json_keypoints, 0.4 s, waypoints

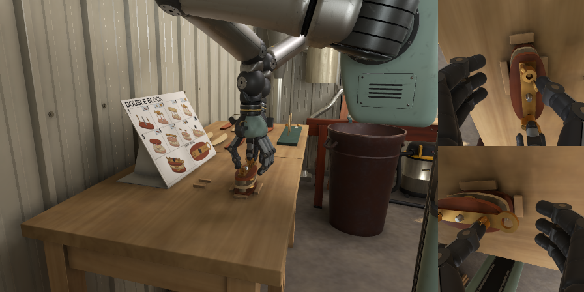R 428 -72 78, -8 34 -94, 23 -91 -35, 61, tips 0 -41 145, 23 37 147, 0 38 147, -23 38 147. L 373 52 90, -1 0 -100, 100 6 -1, 60, tips 0 40 145, 23 -38 146, 0 -38 146, -23 -37 146. Base. Camera -8 820 361, 52 -82 -24, -85 -53 0
{"right": {"points": [437.3, -112.5, 190.3, 418.9, -35.2, 91.7, 437.4, -108.9, 63.7], "thumb": [0.0, -40.8, 145.1], "index": [23.0, 37.5, 146.7], "middle": [0.0, 37.9, 146.7], "ring": [-23.0, 37.8, 146.6]}, "left": {"points": [374.6, 52.5, 209.5, 412.6, 54.3, 88.9, 333.1, 49.6, 90.1], "thumb": [0.0, 39.8, 144.8], "index": [23.0, -37.7, 146.3], "middle": [0.0, -37.6, 146.4], "ring": [-23.0, -37.4, 146.3]}, "base": [0.0, 0.0, 0.000]}

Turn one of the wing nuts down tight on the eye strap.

{"right": {"points": [436.4, -111.1, 183.7, 420.2, -44.0, 80.2, 435.2, -104.8, 59.4], "thumb": [0.0, -32.3, 145.3], "index": [23.0, 37.8, 146.7], "middle": [0.0, 38.2, 146.8], "ring": [-23.0, 38.3, 146.5]}, "left": {"points": [339.7, 51.3, 208.8, 377.5, 52.8, 88.2, 298.2, 48.2, 89.4], "thumb": [0.0, 39.3, 144.6], "index": [23.0, -38.1, 146.3], "middle": [0.0, -37.9, 146.4], "ring": [-23.0, -38.0, 146.1]}, "base": [-0.2, 0.0, 0.000]}
